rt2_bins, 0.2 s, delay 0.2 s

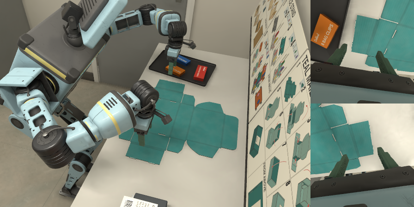R 526 -240 130, 1 7 -100, -1 -100 -7, 76. L 525 234 111, -1 -7 -100, -1 -100 7, 76. Base. Camera 702 -868 893, -17 71 -68, 96 26 4

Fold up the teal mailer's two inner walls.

0 128 128 128 128 128 128 79 128 128 128 128 129 129 79 128 128 128
